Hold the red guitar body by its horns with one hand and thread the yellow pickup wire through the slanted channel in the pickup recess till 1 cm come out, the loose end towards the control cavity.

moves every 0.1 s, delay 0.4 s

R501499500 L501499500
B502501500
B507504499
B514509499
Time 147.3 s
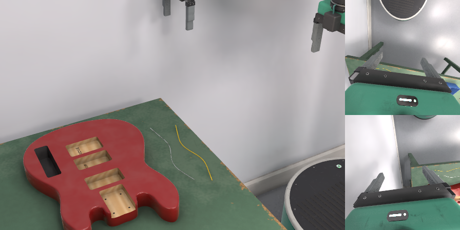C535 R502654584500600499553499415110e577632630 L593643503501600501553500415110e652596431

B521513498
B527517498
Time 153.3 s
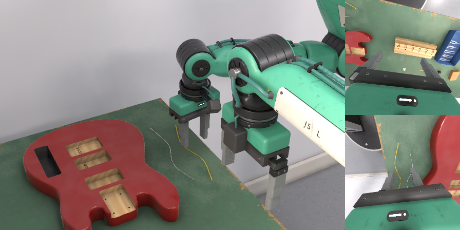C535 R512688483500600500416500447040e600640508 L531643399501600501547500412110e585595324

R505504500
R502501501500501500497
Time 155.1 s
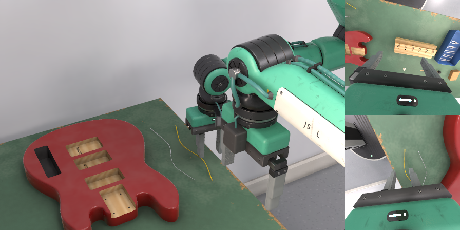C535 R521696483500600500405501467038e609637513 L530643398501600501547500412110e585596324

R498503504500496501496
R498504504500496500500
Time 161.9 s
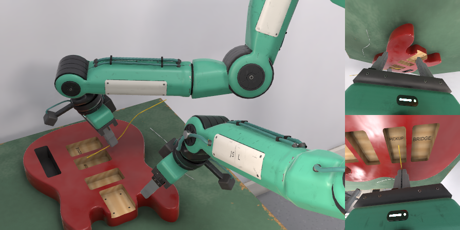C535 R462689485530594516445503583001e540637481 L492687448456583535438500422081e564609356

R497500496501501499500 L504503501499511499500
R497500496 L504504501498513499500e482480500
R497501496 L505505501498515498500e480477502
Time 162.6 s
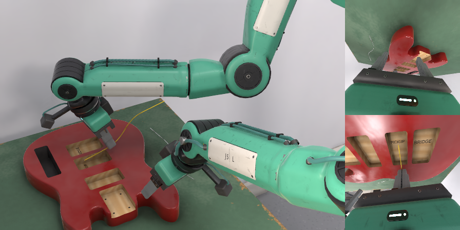C535 R461690483531594516445503584001e537636480 L493689449462584539427499432081e559604355

R498501496501501499500 L504506500499511499500
L504511500500507499500
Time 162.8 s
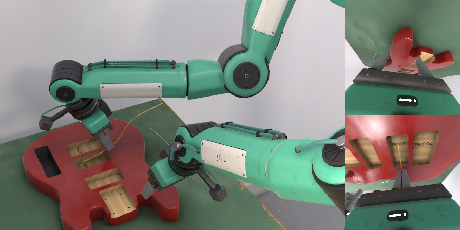C535 R460691483531594517445503584001e537636480 L494690449469585542419500441081e555599356

R501499499500500500500 L503517500
L503518500e501510510
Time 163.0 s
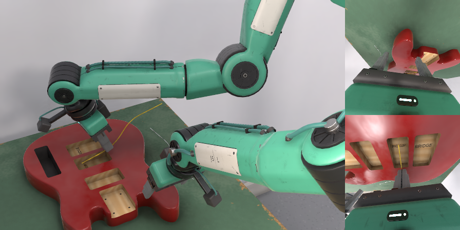C535 R459691482531593517445503584001e536635480 L495691449475586545412499452078e552596357

L502515500
L501507500
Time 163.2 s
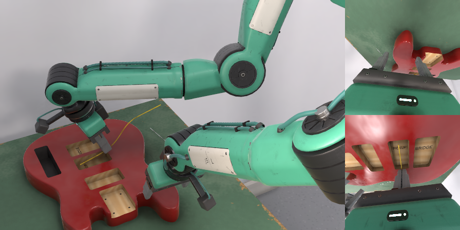C535 R459691481532593518446503584001e534635479 L496693449479586546409500459078e550594359

L502502500
hold
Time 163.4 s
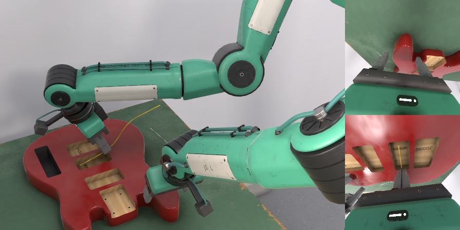C535 R458691481532593518446502584001e534635479 L496697449481586547408501462078e551596361

L501499499499500500460
L501499500499500501460
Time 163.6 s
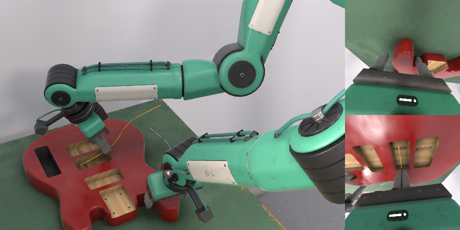C535 R459691481532593518446503584001e534635479 L496700449481586547408500462078e551598362

L501499500500500501460
L503499501500500500460
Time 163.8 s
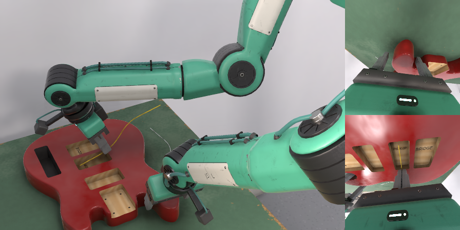C535 R458691481532593518446503584001e534635479 L496701449481586547408500462078e551598363

L502499501500500500490
L502499501500500500490
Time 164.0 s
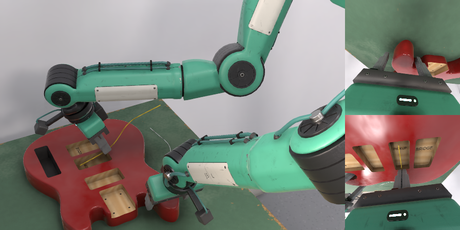C535 R459691481532593518446503584001e534635479 L496701449481587546408500462064e551598363

L502499501500501500490
hold
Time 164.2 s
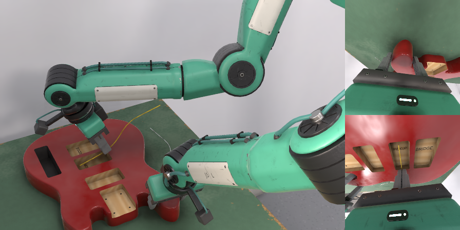C535 R458691481532593518446503584001e534635479 L496701449480587546408500461060e551598363

hold
hold
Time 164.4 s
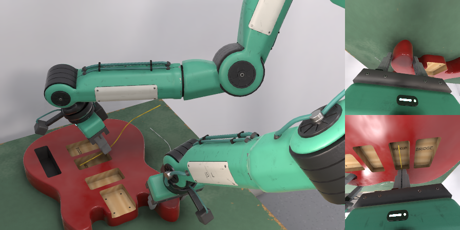C535 R458691481532593518446503584001e534635479 L496701449480587546408500460059e551598363

hold
R500499500
R498499499
R497500499 L502499501
R497500499
R498499498
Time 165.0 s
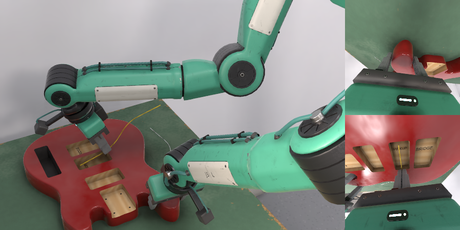C535 R459691481532593518446503584001e534635479 L496701449480587546408500460059e551598363

R498499498
R498500498
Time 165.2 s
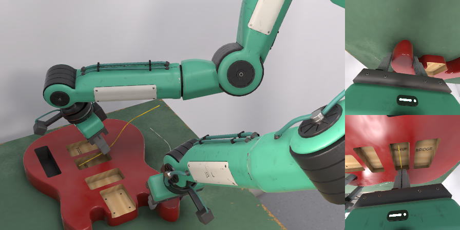C535 R458691480532593518446503584001e534635479 L496701449480587546408500460059e551598363

R498500499
R498500499
